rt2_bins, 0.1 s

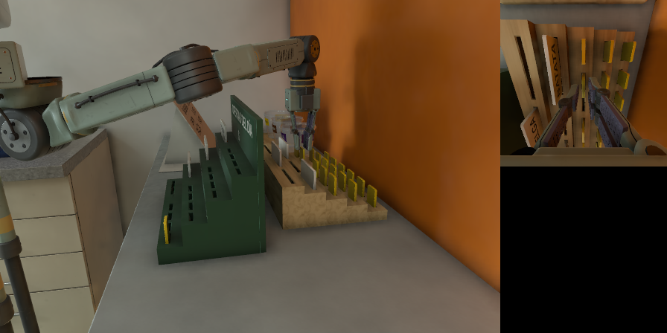R 852 -81 112, 0 0 -100, 94 -34 0, 16. Base. Camera 268 -890 359, 44 85 -30, 88 -47 -4

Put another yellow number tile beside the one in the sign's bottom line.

0 128 128 126 128 128 128 221 128 128 128
